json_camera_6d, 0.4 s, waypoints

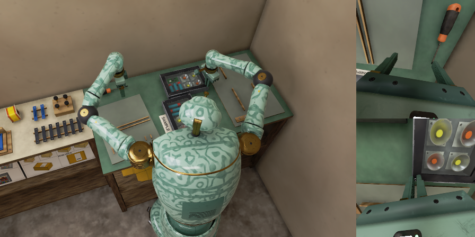R 172 -203 1654, -5 54 84, -58 -70 41, 8. L -312 -165 1540, -5 54 84, -35 -80 49, 90. Base. Camera 2138, 5 -53 -85
{"right": {"position": [0.172, -0.203, 1.654], "rotation": [-0.813, 0.469, -0.345, -0.580, -0.702, 0.414], "gripper": 0.008}, "left": {"position": [-0.312, -0.165, 1.540], "rotation": [-0.936, 0.270, -0.227, -0.349, -0.801, 0.487], "gripper": 0.090}, "base": [0.000, 0.000, 0.000]}

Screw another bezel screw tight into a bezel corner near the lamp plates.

{"right": {"position": [0.171, -0.204, 1.653], "rotation": [-0.478, 0.729, -0.489, -0.877, -0.431, 0.214], "gripper": 0.023}, "left": {"position": [-0.312, -0.165, 1.540], "rotation": [-0.936, 0.270, -0.227, -0.349, -0.801, 0.487], "gripper": 0.090}, "base": [0.000, 0.000, 0.000]}
